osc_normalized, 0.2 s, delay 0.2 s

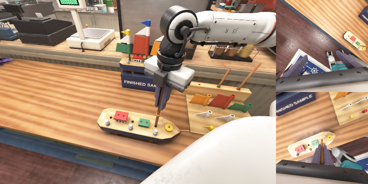R 322 -256 223, 0 0 -100, -96 -27 0, 11. L 434 270 517, 0 0 -100, 0 -100 0, 128. Base. Head -32 44. Camera 139 -44 546, 61 -38 -69, -53 -85 0

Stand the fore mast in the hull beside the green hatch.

[0.003, 0.005, -0.035, 0.000, 0.000, 0.000, 1.00, 0.000, 0.000, 0.000, 0.000, 0.000, 0.000, -1.00, 0.000, 0.000, 0.000, 0.000, 0.000]
